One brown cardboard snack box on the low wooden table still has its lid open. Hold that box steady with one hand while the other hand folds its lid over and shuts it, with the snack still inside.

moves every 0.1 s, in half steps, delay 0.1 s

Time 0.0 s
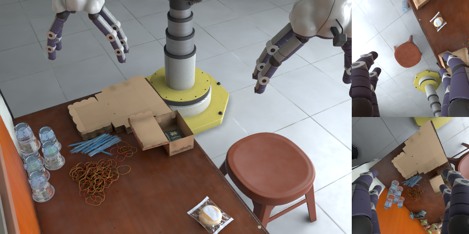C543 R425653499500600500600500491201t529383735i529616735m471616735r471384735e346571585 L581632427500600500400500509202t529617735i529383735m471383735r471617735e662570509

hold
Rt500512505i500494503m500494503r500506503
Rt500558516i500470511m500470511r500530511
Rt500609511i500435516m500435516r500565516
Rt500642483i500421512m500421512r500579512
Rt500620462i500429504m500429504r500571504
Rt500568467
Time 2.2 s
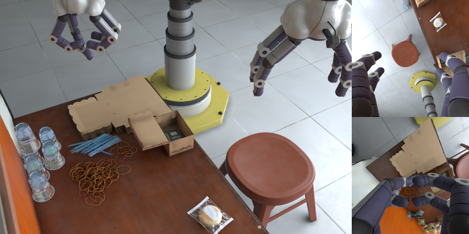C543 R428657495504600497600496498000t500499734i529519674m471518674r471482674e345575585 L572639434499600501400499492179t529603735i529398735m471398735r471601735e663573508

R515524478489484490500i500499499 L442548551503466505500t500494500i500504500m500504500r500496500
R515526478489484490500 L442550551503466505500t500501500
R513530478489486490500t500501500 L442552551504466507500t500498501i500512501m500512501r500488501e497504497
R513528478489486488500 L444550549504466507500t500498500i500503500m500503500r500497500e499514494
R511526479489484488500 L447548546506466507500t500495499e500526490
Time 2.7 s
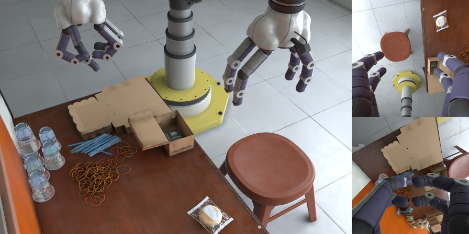C543 R432664490512599491599489512000t500500734i529518673m471518674r471482674e342583584 L558651446497600501407498463166t529599735i529407735m471407735r471593735e661575506

R512526481491484490500 L451548543506466507500t500492500i500509501m500509501r500491501
R512526483489486490500 L453546542504466507500t500501500i500499500m500499500r500501500
R510526483489486490500 L453546542504464507500t500501500i500497499m500497499r500503499
R508528482489484490500 L454546538504466507500
R508526484489484490500 L457544533504468507500
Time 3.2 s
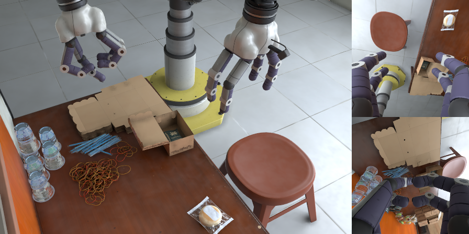C543 R436671483524596485594481530000t500500734i529518673m471518674r471482674e339593585 L543665459493600501428495431164t529595735i529406735m471406735r471594735e659578502

R509524486489486488500 L461542534504466507500e492502494
R509524486491486488500 L462542532504466507500e492500494
R507524486491486490500 L464540529504466507500e490502492
R507524488489484490500 L466542529503466505500e493514489
R507524488489484490500 L467540526503466505500e495528487
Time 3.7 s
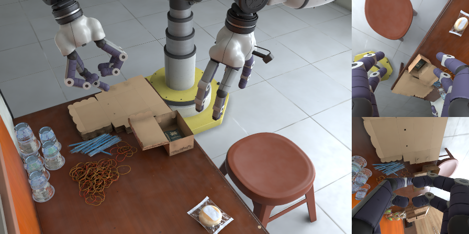C543 R439678480535592482586476545000t500500734i529518673m471518674r471482674e336603586 L533676467489599500456495411165t529595735i529405734m471405734r471595734e655578499

R505524488489486490500 L471538524503466505500
R504522491489486490500 L472538521503466505500
R502524491491486490500 L472538521504466507500
R504524491491486490500 L476536518503466505500
R504522493491486490500 L479536517503466505500
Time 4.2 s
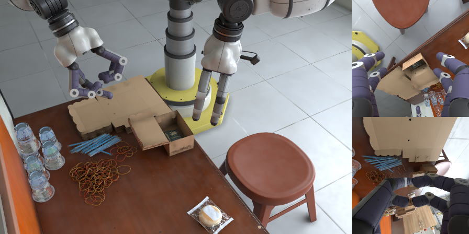C543 R441683477545587481577473558000t500500734i529518673m471518674r471482674e334614588 L525686472486599498485496401165t529595735i529405734m471405734r471595734e651582495

R502520493489486490500 L479534515501466506500
R502520493489484490500 L482534512501466506500e490506492
R503524495491486490500 L484532510503468505500e488502493
R501520494491486490500 L485532508503466505500
R501520496491486490500 L487532507503466503500
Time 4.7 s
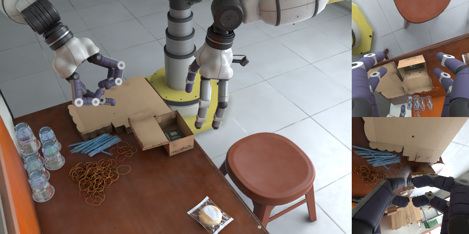C543 R442689475555581481565472571000t500500734i529518673m471518674r471482674e333625590 L520695476484599495519498402165t529595735i529405734m471405734r471595734e647583492

R499522496492488492500 L489534505501470504500e493530489
R498524499494490493500 L490534502501478504500e496536491
R500518500497494495500 L496530501501486504500e497524495
R500508500 Le502514500
L500500500
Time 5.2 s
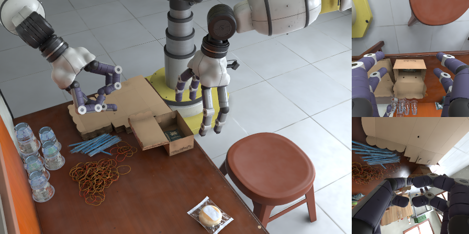C543 R442694475562576483555472578000t500500734i529518673m471518674r471482674e333632592 L517703477483598492541500409165t529595735i529405734m471405734r471595734e645588490

hold
hold
hold
hold
R500498500 L498498500
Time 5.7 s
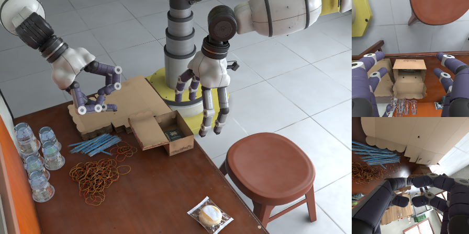C543 R443694475562576483556472578000t500500734i529518673m471518674r471482674e333631592 L517703476482598492541500409165t529595735i529405734m471405734r471595734e646589490

hold
L500498500
hold
hold
R508512498 L489518498502500500500t500494500i500505500m500505500r500495500
R516524498 L478538495
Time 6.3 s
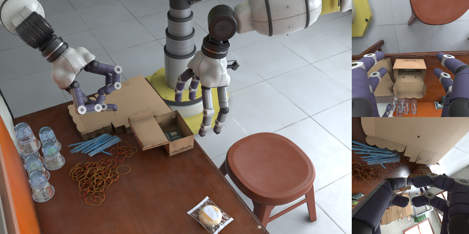C543 R443694475562576483556473578000t500500734i529518673m471518674r471482674e333631592 L516704476482598492541500409163t529594735i529405734m471405734r471595734e644589489

R518538498 L478552493i500506500m500506500r500494500
R518540498498500500500 L484554494i500505500m500505500r500495500e471512482
R518542498 L489550497
R513542501 L491542496t500494500i500508500m500508500r500492500
R508536500 L495530497t500491500i500512500m500512500r500488500
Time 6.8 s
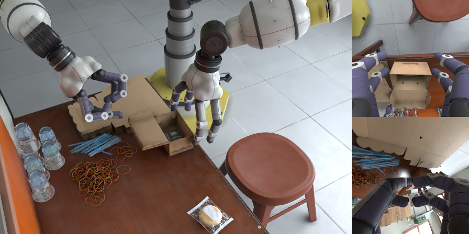C543 R448705474562577483555473579000t500500734i529518673m471518674r471482674e336637590 L512718475483598493541501409148t529588735i529414734m471414734r471586734e636593484

R503532497 L498522499t500491500i500506500m500506500r500494500
R502528500 L498512500t500493500i500506500m500501500r500499500
R500522502 Lt500505500m500504501r500496501
R500510502 Lt500505501i500505501m500507501r500493501
R500502500 Lt500504500r500492501
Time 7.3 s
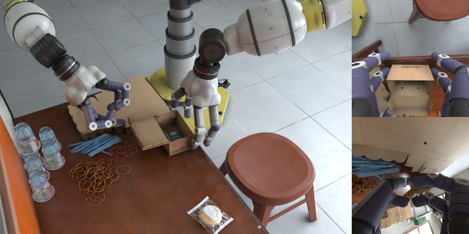C543 R448712474562577483556473579000t500500734i529518673m471518674r471482674e337641591 L512721475483598493541500409133t529582735i529423734m471419734r471581734e636594484

Lt500497500i500506500m500510500r500490500
Lr500490500
Lt500497500
hold
hold
R500502500 L500502500
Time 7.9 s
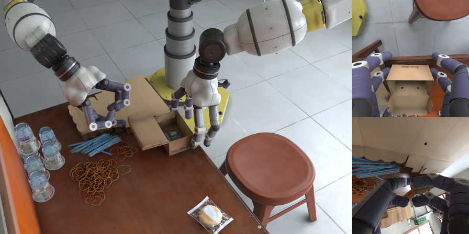C543 R448712474562577482556473578000t500500734i529518673m471518674r471482674e337641591 L511721475482598493541500409125t529580735i529429734m471420734r471580734e636594484

hold
hold
hold
R516498488
R532496478
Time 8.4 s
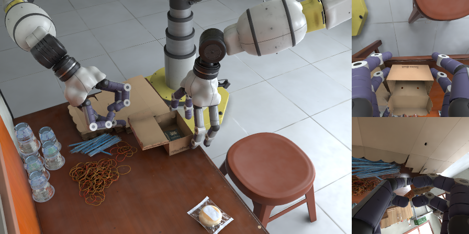C543 R450712472562576482556473579000t500500734i529518673m471518674r471482674e338641590 L511721475482598493541500409125t529580735i529429734m471420734r471580734e636594484

R543496473
R539492476
R531474482
R516456490496496501500
R516444496490484502500
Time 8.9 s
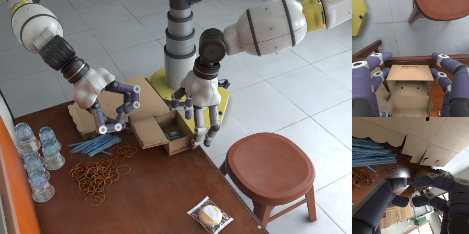C543 R458706468562577483554473580000t500500734i529518673m471518674r471482674e345638583 L511721475482598493541500409125t529580735i529429734m471420734r471580734e636594484

R521446501486474501500
R531448501484468502500
R537454499484466502500
R549462500484468502500
R552470502484468502500
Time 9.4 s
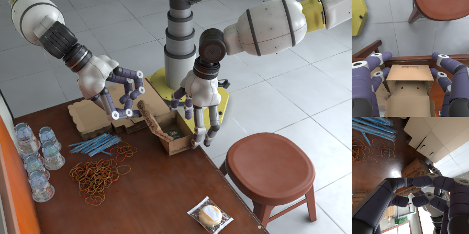C543 R467693468564576490530487595000t500500734i529518673m471518674r471482674e351634577 L511721475482598493541500409125t529580735i529429734m471420734r471580734e636594484

R556480503484468502500
R554490503484470502500
R557500505484468500500
R554508503484468500500
R549516500484470502500
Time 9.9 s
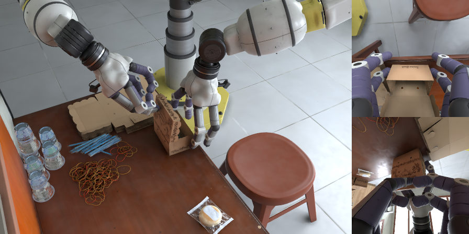C543 R483691470565576500496504600000t500500734i529518673m471518674r471482674e364634570 L511721475483598493541500409125t529580735i529429734m471420734r471580734e636594484

R548522501482470502500
R543530498482470502500
R536534497484472502500
R531534499490484500500
R523534503496496501500
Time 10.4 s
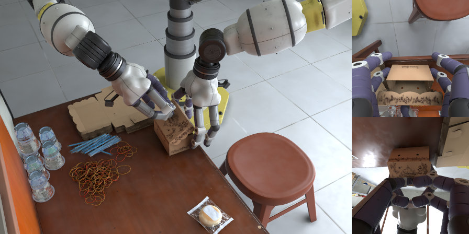C543 R494700470564577506472516595000t500500734i529518673m471518674r471482674e376638565 L511721475482598493541500409125t529580735i529429734m471420734r471580734e636594484

R515532504
R511528503
R507524502
R502516501
R500512502 L500500498
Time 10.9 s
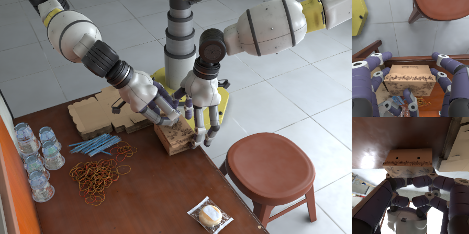C543 R496705471564577505473517595000t500501734i529518673m471518674r471482674e378641565 L512721475482598493541501409125t529580735i529429734m471420734r471580734e636594484

Rt501499501
hold
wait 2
Lt500502500i500496501m500506501r500495501
Lt500505500i500489501m500499501r500502501
Lt500506499i500485500m500495500r500506500
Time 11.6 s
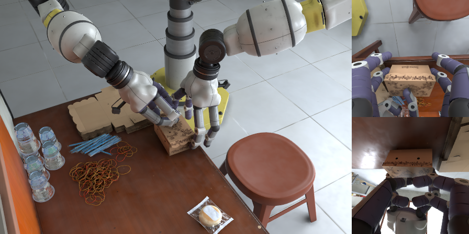C543 R496705471564577505473517595000t500500734i529518673m471518674r471482674e378641566 L512722475483598493541501409131t529582735i529425735m471418735r471581735e635595484

Rt502499501 L500498500m500495500r500507500
Li500493499m500495499r500506499
Lt500501500m500497500r500503500
Rt502499502 Lm500499500r500501500
Lr500499500
hold
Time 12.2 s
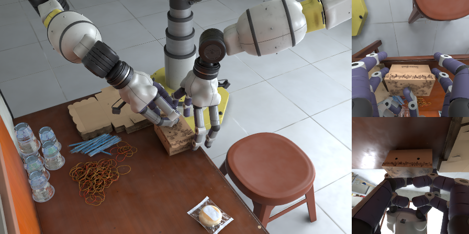C543 R496705471564577505473517595000t500500735i529518673m471518674r471482674e378641566 L511721475482598493541500409148t529587734i529413734m471412734r471587734e636594484

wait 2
R500504500 L502500501
R500490500 L514492507
R498474499 L528484512
R491450498t500499500 L544470518e548490529
R485434499t499500499 L553458524t500506500i500494500m500495500r500506500e561488539
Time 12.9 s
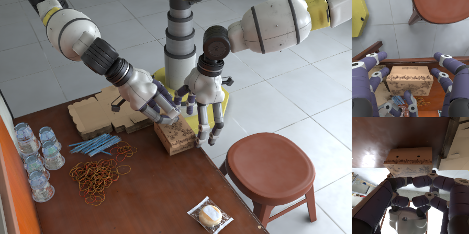C543 R495700470564577504473517595000t502499736i529518673m471518674r471482674e376639565 L517718477482598492541500409148t529587734i529413734m471413734r471587734e643594488

R477426499t499501499 L560448529t500518500i500482500m500483500r500517500e573494548
R470420497t499501499 L560440529t500526501i500471500m500472500r500529500e572498551
R468426497 L553438524t500518501i500477500r500523500e561496547
R468438497 L548446521t500508501m500487500
R471450499 L542454519t500506499m500497500
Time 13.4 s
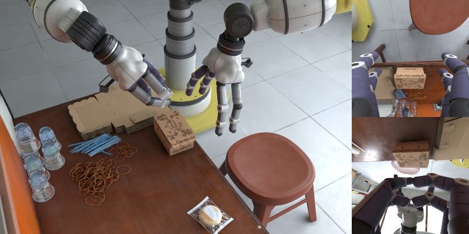C543 R487680470564577504474517595000t500500735i529518673m471518674r471482674e370628565 L532702484481598492541500409202t529613736i529383734m471384734r471616735e663594502

R477456499 L530460513t500507499
R487476499 L516476506t500503499
hold
Lt500498500
hold
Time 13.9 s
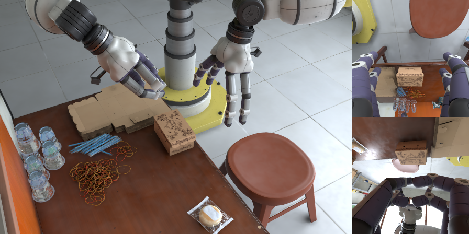C543 R484674470564577505473517595000t500500735i529518673m471518674r471482674e369625565 L536696486482598492541500409202t529617735i529383735m471383735r471617735e667595506

L500500500
hold
hold
hold
hold
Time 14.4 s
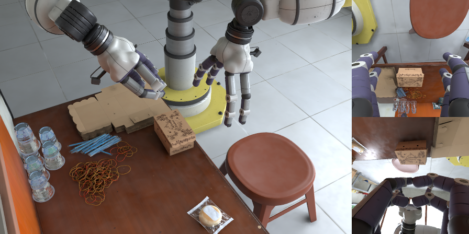C543 R484674470564577505473516595000t500500735i529518673m471518674r471482674e369625565 L536696486482598493541500409202t529617734i529383735m471383735r471617735e667594506

hold
hold
hold
hold
hold
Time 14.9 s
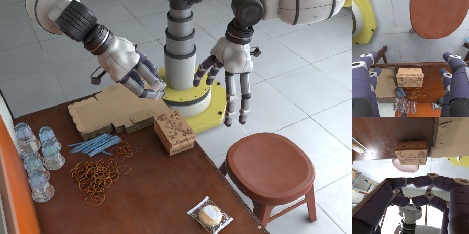C543 R484674470564577505473517595000t500500735i529518673m471518674r471482674e369625565 L536696486482598493541500409202t529617734i529383735m471383735r471617735e667594506

done
